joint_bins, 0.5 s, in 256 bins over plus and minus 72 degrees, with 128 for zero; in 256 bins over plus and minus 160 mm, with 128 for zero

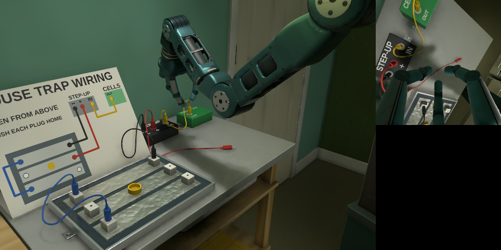R joints -11 39 92 -10 -99 166, 582 39 160, -9 -30 -95, -96 -24 16, 30, tips 0 -23 152, 20 12 153, -20 12 153. Torso joints 711. Camera -305 535 510, 80 -46 -40, -50 -87 0

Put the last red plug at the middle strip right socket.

126 100 137 98 134 125 52 128 128 128 128 128 128 128 128 128 128
